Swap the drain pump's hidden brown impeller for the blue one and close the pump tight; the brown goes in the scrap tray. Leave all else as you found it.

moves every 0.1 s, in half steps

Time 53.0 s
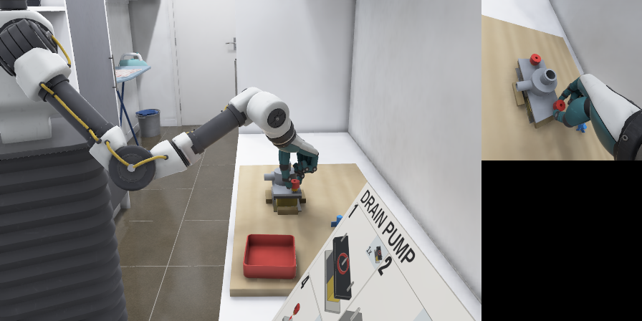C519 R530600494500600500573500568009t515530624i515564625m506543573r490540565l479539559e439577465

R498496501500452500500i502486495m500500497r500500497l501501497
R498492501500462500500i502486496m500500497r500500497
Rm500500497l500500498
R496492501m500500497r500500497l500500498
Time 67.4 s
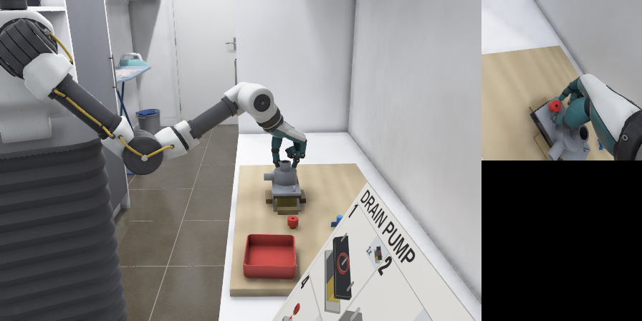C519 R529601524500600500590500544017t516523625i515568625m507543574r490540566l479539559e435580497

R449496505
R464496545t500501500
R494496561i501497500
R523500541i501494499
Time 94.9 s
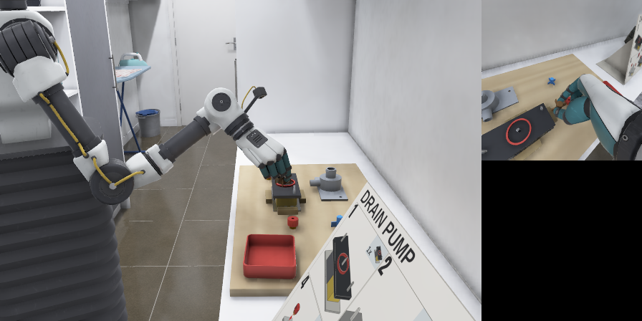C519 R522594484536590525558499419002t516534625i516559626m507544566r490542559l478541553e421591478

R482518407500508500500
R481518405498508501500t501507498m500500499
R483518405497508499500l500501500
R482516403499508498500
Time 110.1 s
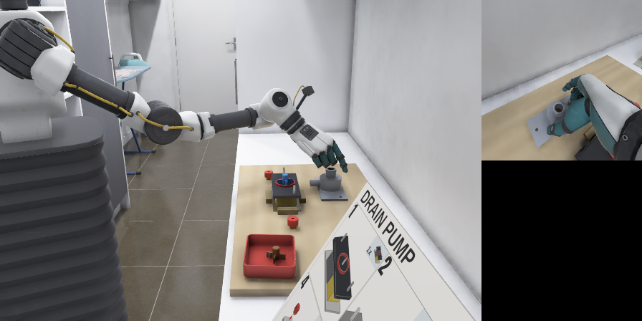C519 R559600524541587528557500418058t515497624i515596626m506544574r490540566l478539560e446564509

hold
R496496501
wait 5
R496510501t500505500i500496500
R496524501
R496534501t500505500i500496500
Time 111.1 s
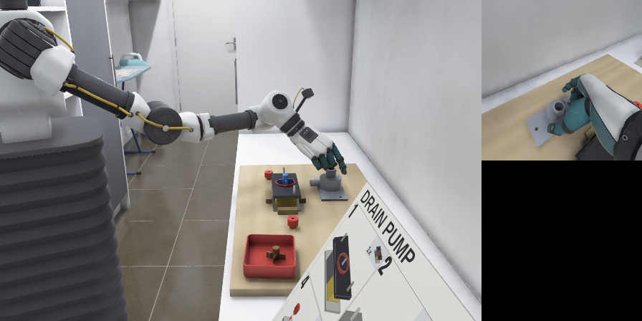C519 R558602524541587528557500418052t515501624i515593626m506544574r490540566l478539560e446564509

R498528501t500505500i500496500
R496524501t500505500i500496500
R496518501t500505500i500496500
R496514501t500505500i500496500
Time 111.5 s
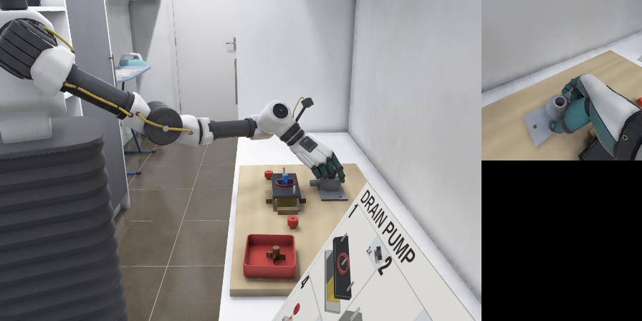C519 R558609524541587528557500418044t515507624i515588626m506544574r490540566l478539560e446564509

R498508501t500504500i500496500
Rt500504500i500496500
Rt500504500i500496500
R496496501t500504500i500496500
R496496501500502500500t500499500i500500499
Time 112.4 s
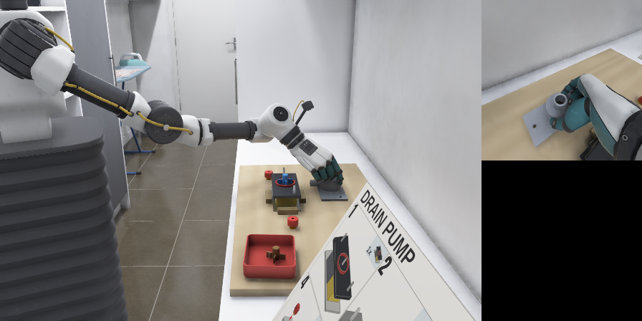C519 R558610524541587528556500417034t515513624i515581625m506544571r490540563l479539557e447563509

Rt501518498i501482498m500500497r500500497l501501497
Rm500500497r500500497
Rm500500497r500500497l500500498
Rm500500497r500500497l500500498
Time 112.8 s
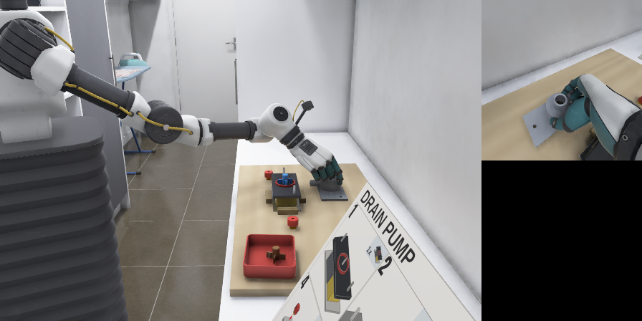C519 R558610524541587528556500417034t515513625i515581625m506544567r490540560l479540554e447563509

hold
R496486499m500500497r500501498l500501498
R491468499
R481450493
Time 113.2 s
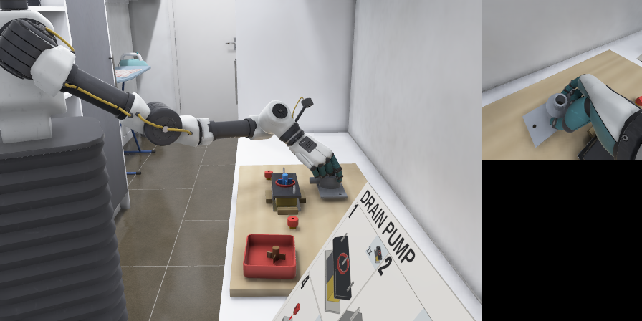C519 R558607524541587528556500417034t515513625i514581625m506544564r490540557l479541552e446564509

R460440485m500501498r499501499l500501499
R443440478
R429444474
R422450470r500502499
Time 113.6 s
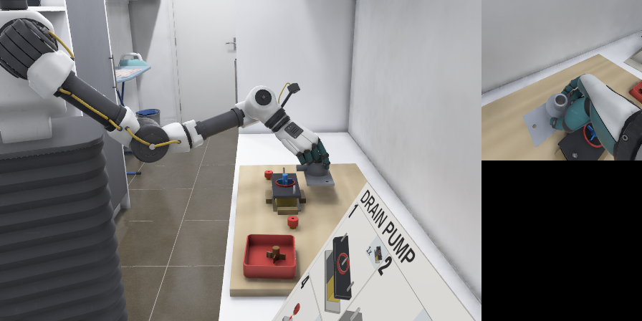C519 R546596519542586528556500417035t515513625i514581625m506545562r490541557l478542551e438574507

R417454469500500500500
R416460467
R419468469
R428482472
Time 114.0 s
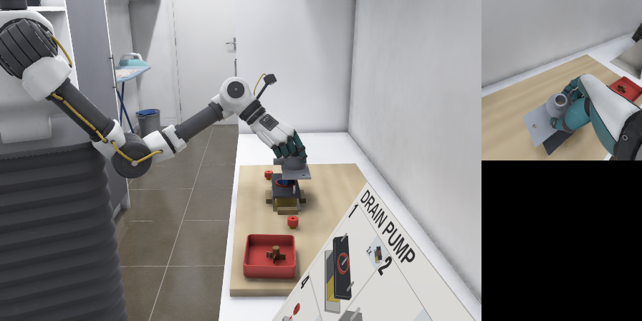C519 R530589512542586528556500417035t515513625i514581625m506545562r490543556l478542551e427583505

R450502482
R472516492
R491512499
R496504501
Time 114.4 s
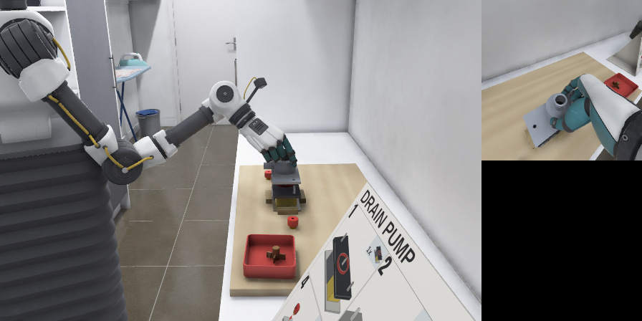C519 R525591510542586528556500417035t515513625i514581625m506545562r490543556l478542551e421587503

hold
hold
hold
R498496501
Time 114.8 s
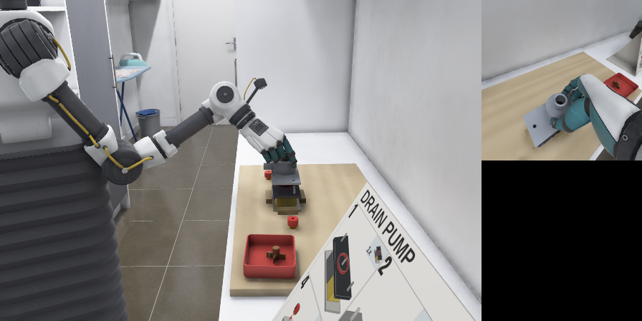C519 R525592510541586528556500417035t515513625i514581625m506545562r490543556l478542551e421587503

R500498500500498500500
R500500500500496500500
R498504501
R498506501
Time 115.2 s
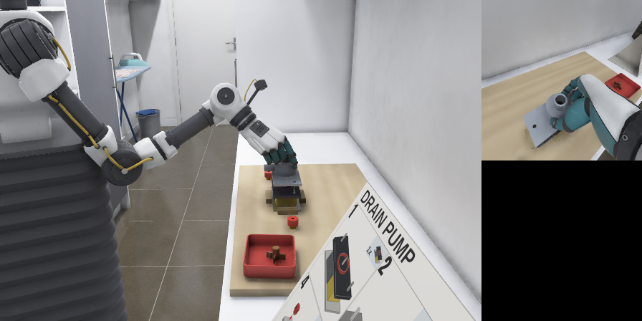C519 R526593510541587529558500418035t515513625i514581625m506545562r490543556l478542551e421587502

R498506501
R496504501
R496506501
R496506501
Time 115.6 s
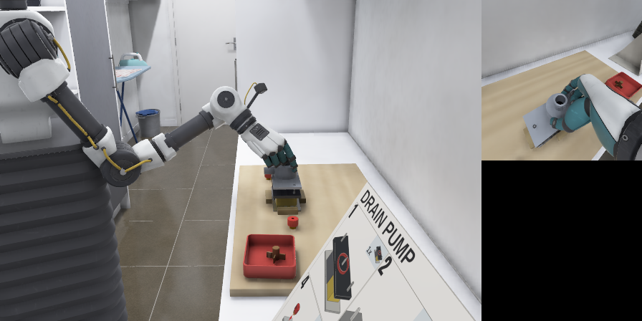C519 R526595510541587529558500418035t515513625i514581625m506545562r490543556l478542551e420588502

R498506501
R498506501
R498506501
R496506501
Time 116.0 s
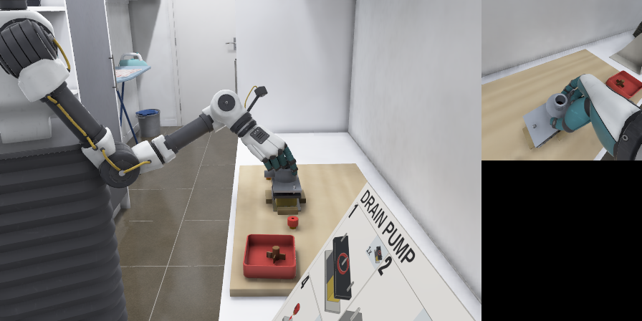C519 R526597510541587529558500418035t515513625i514581625m506545562r490543556l478542551e419588501

R496506501
R496506501
R498506501
R498504501
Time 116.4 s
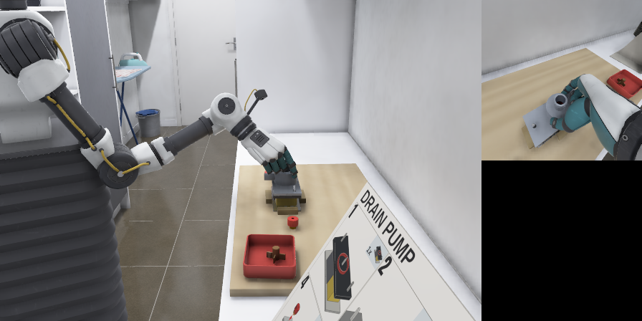C519 R526599510541587529558500418035t515513625i514581625m506545562r490543556l478542551e419589501

hold
R497500503
hold
R498496501
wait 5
R497496503499498498500t500517498i502484498
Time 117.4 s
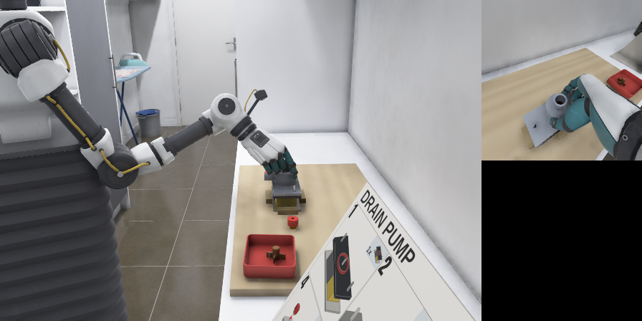C519 R526599510541587529558500418035t515513625i514581625m506545562r490543556l478542551e419589501

R497496503499496498500t500507499i501493499
Rt500499500i500501500
R498492501t500497500i500502500
R498476501t500496500i500504500
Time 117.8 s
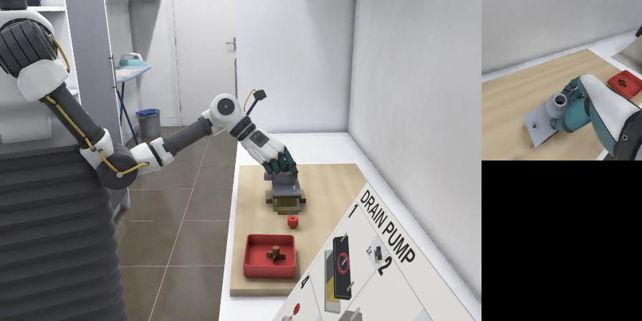C519 R526599510541586530559500419039t515510625i514583625m506545562r490543556l478542551e418589501

R499460503t500493500i500507500m500499504r500498502l500499502
R495452512t500495500i500505500m500499506r500498506l500499503
R492454521500502500500m500500506r500500505l501497504
R489462531m500500506r500500503l501499505
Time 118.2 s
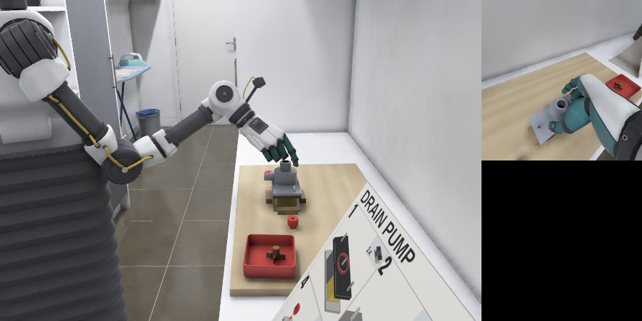C519 R525590513541586529559500419046t515505625i514589625m506544569r490541561l479539555e421587504

R489472533500502500500m500500505r500500502
R492484521m500499504r500500502l500500503
R496492508500502500500t500501500r500500502
Rr500500502l500500502
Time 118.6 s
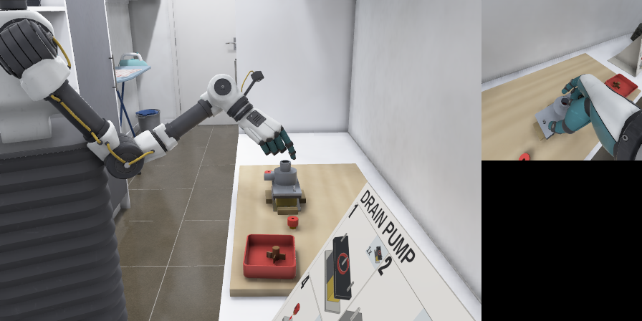C519 R524588516541586529558500418046t515505625i514589625m506543573r490541564l478539559e421585509

Rm500500501r500500502
hold
R497494505498492501500t500511500i500488500r500499501
R497492509494478500500r500499501
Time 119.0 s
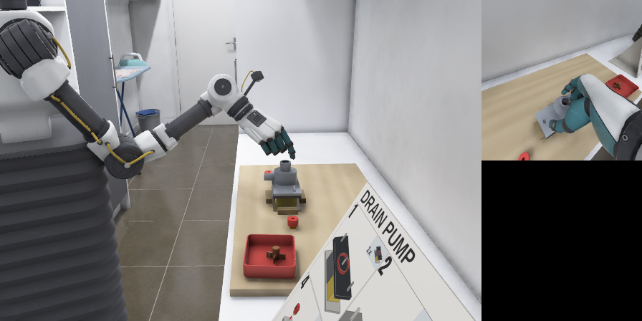C519 R524587517540587530561499420036t515511625i514582626m506543574r490541566l478539560e421585509

R496494514487464500500t500510500i500490500
R493502523481450500500t500503500i501497500
R493510531479440500500
R493516538479436500500i500496500
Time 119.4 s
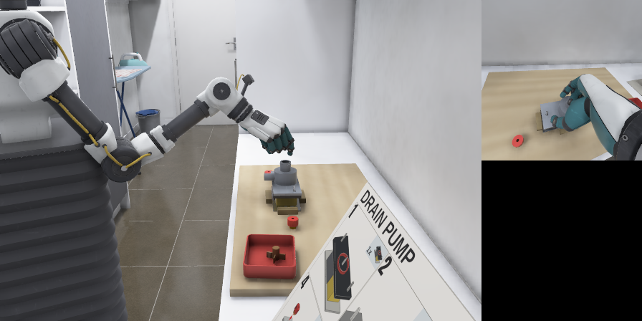C519 R523589522529591531585491448028t515516625i515576625m506543574r490540566l478539560e419587507

R491520538479436500500t501507499i501490499m500500498r500500498l501500498
R492522540477434501500t500504499i500496499m500501500r500500499l501500500
R492524540477436501500t499500500i500504500m500500501r500500501
R490524543479436500500t499497501l500500501
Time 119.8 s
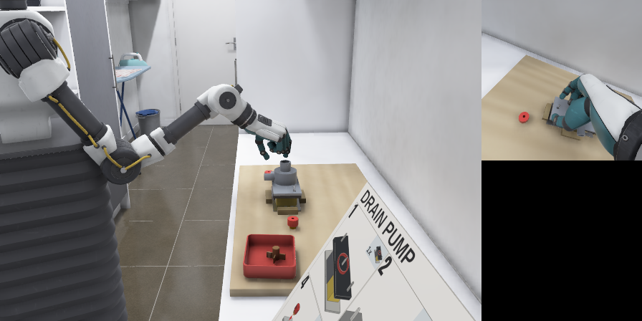C519 R521595530515595526599487492024t515519624i515573625m506543574r490540566l479539560e420587505

R488526543479434500500r500500501
R490526543479434500500
R490526543479436500500
R491526545479436500500
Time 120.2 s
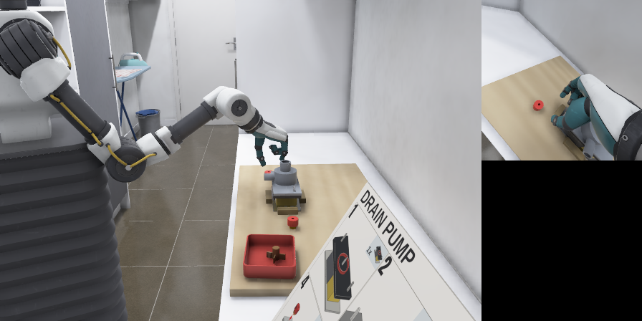C519 R519601538505599515592490538027t514518625i515576625m507543575r490540566l479539560e423586504

R489526545479436500500
R488526543479438500500
R490522537482448502500
R491514526487462500500
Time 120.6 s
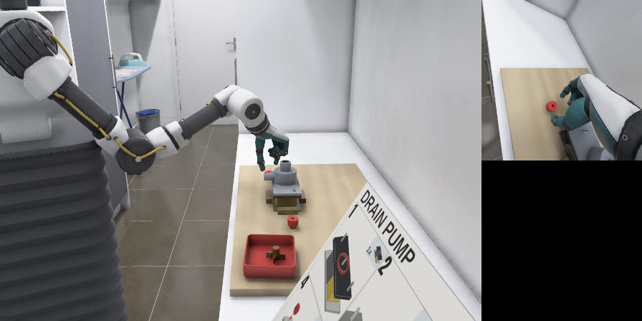C519 R518607545500600502570498572027t514518625i515576625m507543575r490540566l479539560e428581507

R495506516492476500500
hold
hold
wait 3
R498498501
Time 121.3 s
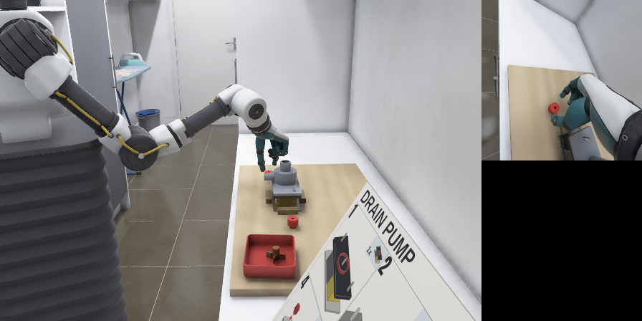C519 R518608547500600500564500577027t514518625i515576625m507543575r490540566l479539560e430580508

hold
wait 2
R497508499t501508499i500496500
R497518499
R498522501i499495500
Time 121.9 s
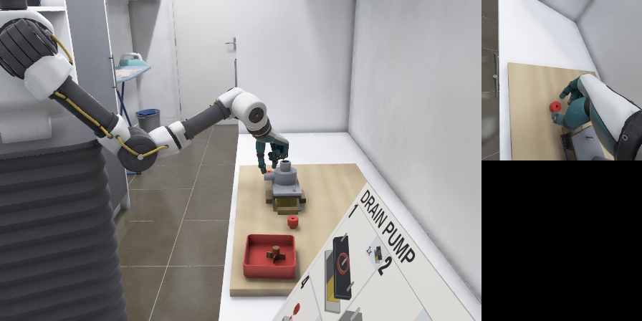C519 R518610546500600500564500577018t515524624i515572625m507543575r490540566l479539560e430580507

R498518501t500504500i500496500
R498514501i500495500
R496508501t499503500i500495500
R496502501t500503500i500495500
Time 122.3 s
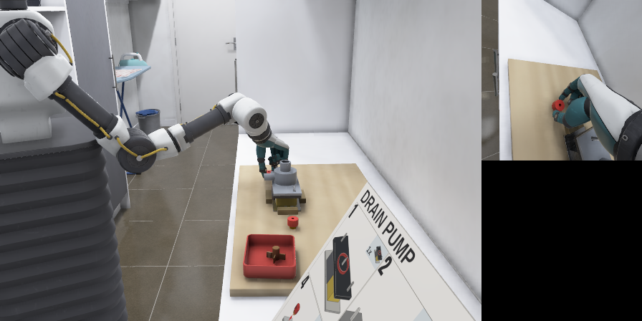C519 R518613546500600500564500577012t515528624i515567625m507543575r490540566l479539560e429581507

Rt500504500i500495500
Rt500504500i500495500
Rt500502499i500497499m500500499
Rt501508497i502491497m500500497r500500498l500500498
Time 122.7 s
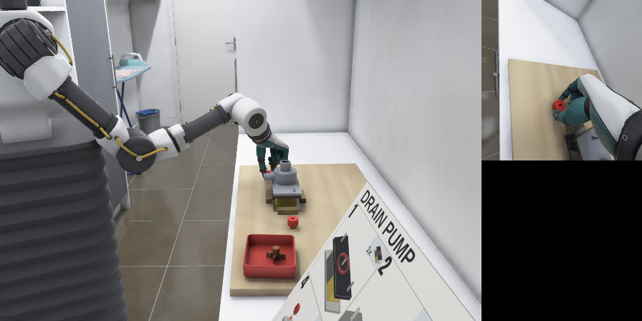C519 R518614546500600500564500577010t515529624i515564626m507543574r490540566l479539560e429581507

Rt501514496i502486495r500500497
Rt501515496i502486496m500500497r500500497l501500497
Rt501515496i502486496m500500497r500500497
Rm500500497r500500497l501501497
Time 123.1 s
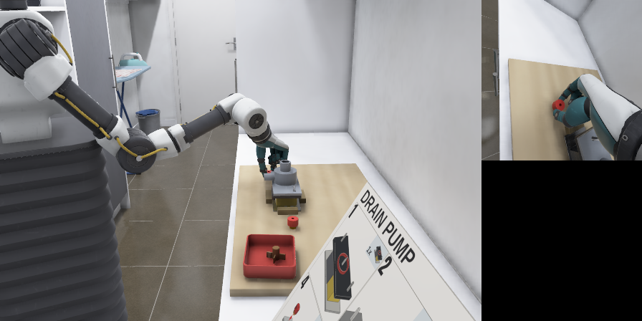C519 R518614546500600500564500577008t515530624i515563625m507544570r490540562l479539556e429581507

Rm500500497r500500497
Rm500500497r500500497l500500498
R498486501m500500497r500500497l500500498
R501464496
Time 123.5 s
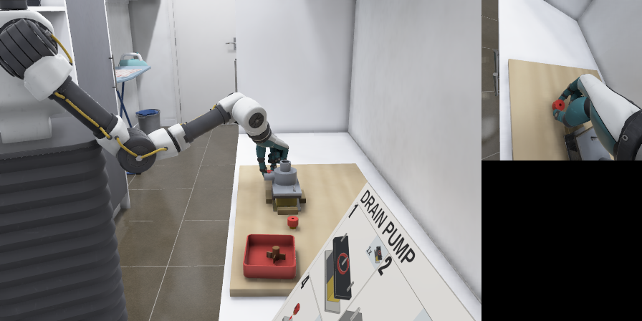C519 R518612546500600500564500577008t515530624i515563625m507544566r490540559l479540553e429581507

R508442479m500500497r500501498l500501498
R520430456501500497500
R530432436
R534440427m500501499r499501499l500501499
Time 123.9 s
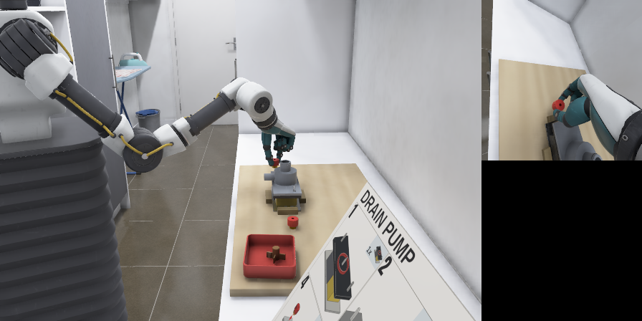C519 R522600536501600501564499577008t515530624i515563625m507544564r491541557l479541552e435579502

R531450432
R522464449
R513476469m500501499r500502499
R505488488
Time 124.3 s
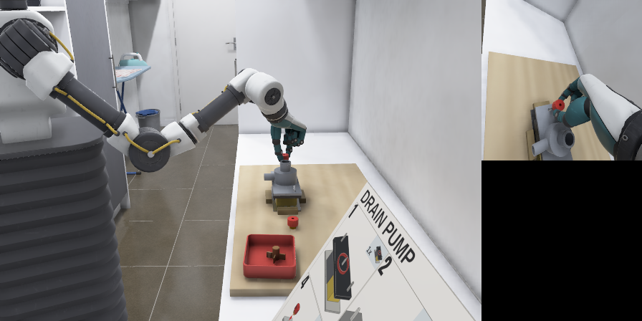C519 R527594527501600501564499577009t515530624i515563625m507545563r490542556l478542551e441576493

hold
hold
R498498501
hold
R497500499
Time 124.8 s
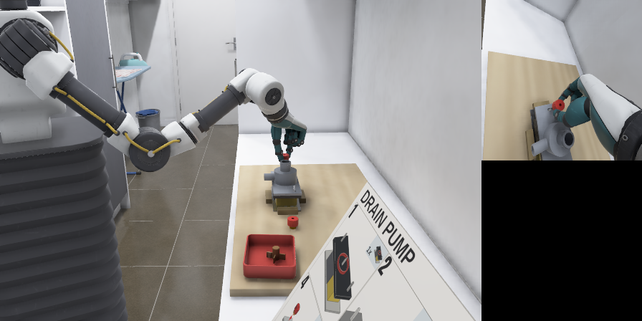C519 R527594527501600501564499577009t515530624i515563625m507545562r490543556l478542551e441576493

R495500497498500501500
R496504499
R496506501
R496510501
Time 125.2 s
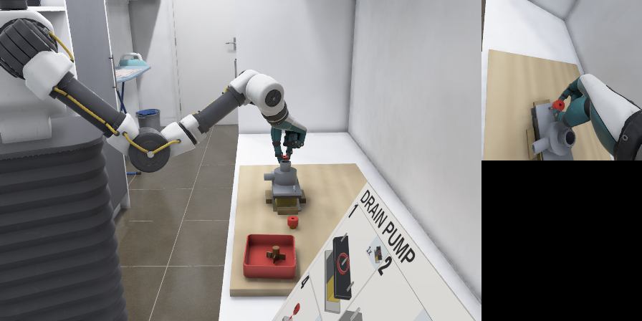C519 R527595526500600500564500577009t515530624i515563625m507545562r490543556l478542551e441576493

R496508501
R496508501
R498508501
R498508501
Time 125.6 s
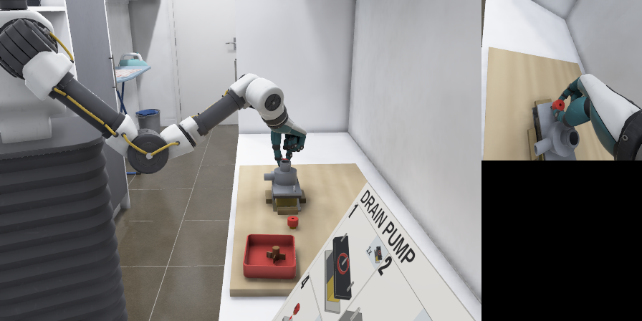C519 R527598526500600500564500577009t515530624i515563625m507545562r490543556l478542551e440577492

R498508501
R496508501
R496508501
hold
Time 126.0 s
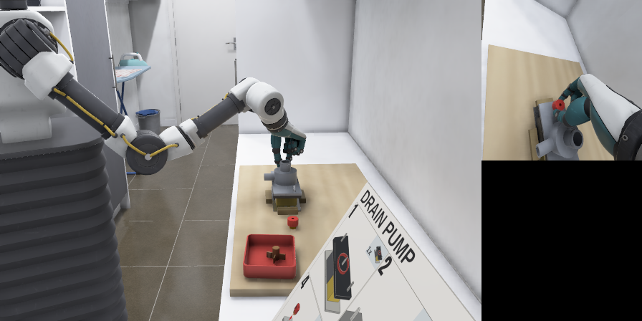C519 R527600526500600500564500577009t515530624i515563625m507545562r490543556l478542551e440577492

hold
R498500501500522500500
R498500501500548500500
R498498501500576500500
